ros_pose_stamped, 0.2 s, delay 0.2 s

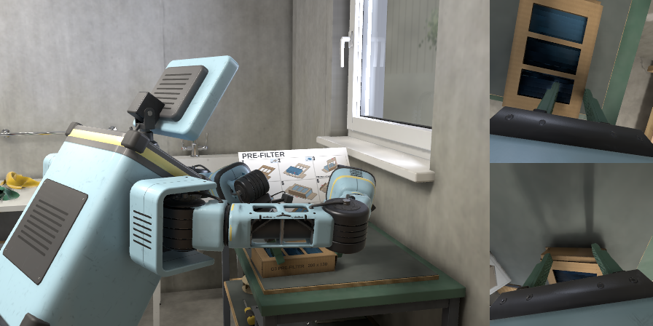R 593 -248 826, 1 25 -97, -39 -89 -23, 75. L 422 -196 827, 29 -16 -94, -52 -85 -2, 46. Base. Camera -443 -1020 1294, 66 73 -17, 74 -68 -1
right_pose: {position: {x: 0.5933, y: -0.2477, z: 0.8262}, orientation: {x: -0.973, y: 0.197, z: 0.022, w: 0.122}}
right_gripper: {position: 0.0754}
left_pose: {position: {x: 0.4225, y: -0.1962, z: 0.8273}, orientation: {x: 0.949, y: -0.267, z: 0.165, w: 0.038}}
left_gripper: {position: 0.0456}
base: {forward: 0.0000, left: 0.0000, turn_left: 0.000}

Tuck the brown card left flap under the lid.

right_pose: {position: {x: 0.5865, y: -0.2424, z: 0.8315}, orientation: {x: -0.962, y: 0.247, z: -0.022, w: 0.113}}
left_pose: {position: {x: 0.4317, y: -0.1940, z: 0.8073}, orientation: {x: 0.952, y: -0.262, z: 0.153, w: 0.046}}
left_gripper: {position: 0.0421}
base: {forward: 0.0001, left: 0.0001, turn_left: 0.000}
